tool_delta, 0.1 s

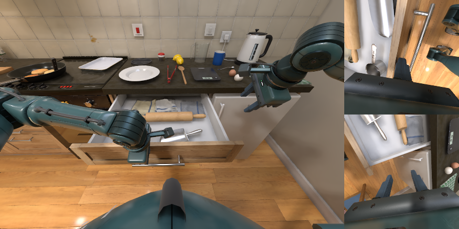R 261 231 331, 0 88 47, 1 -47 88, 50. L -92 378 228, 0 95 32, 1 32 -95, 0. Base. Head 0 41. Camera 473, 0 66 75, 100 0 0

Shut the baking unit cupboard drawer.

R500500500 L501491502504501500500 B500500500 E501500
